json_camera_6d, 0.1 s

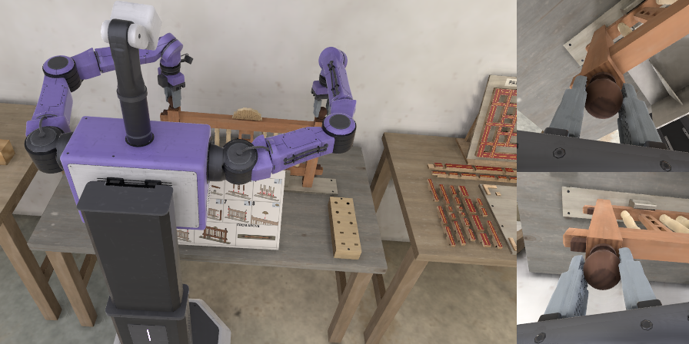R 232 -218 1526, -7 72 70, -97 12 -22, 35. L -307 -257 1515, -7 72 69, 67 55 -50, 35. Base. Camera 1276, 7 -72 -69
{"right": {"position": [0.232, -0.218, 1.526], "rotation": [0.237, 0.688, -0.686, -0.969, 0.119, -0.216], "gripper": 0.035}, "left": {"position": [-0.307, -0.257, 1.515], "rotation": [0.736, -0.431, 0.522, 0.673, 0.546, -0.498], "gripper": 0.035}, "base": [0.000, 0.000, 0.000]}

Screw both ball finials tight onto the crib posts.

{"right": {"position": [0.232, -0.218, 1.527], "rotation": [-0.425, 0.609, -0.669, -0.903, -0.340, 0.264], "gripper": 0.025}, "left": {"position": [-0.307, -0.257, 1.515], "rotation": [0.995, 0.004, 0.100, 0.069, 0.697, -0.714], "gripper": 0.000}, "base": [0.000, 0.000, 0.000]}
